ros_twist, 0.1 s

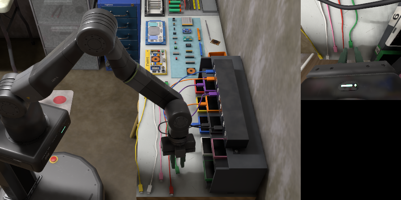R 643 35 47, 10 -20 -97, 89 45 0, 22. Camera 757 -610 1158, -21 62 -76, 95 32 0

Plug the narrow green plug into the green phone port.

twist: {linear: {x: 0.000, y: -0.002, z: -0.006}, angular: {x: 0.00, y: 0.00, z: 0.00}}
gripper: {position: 0.022}
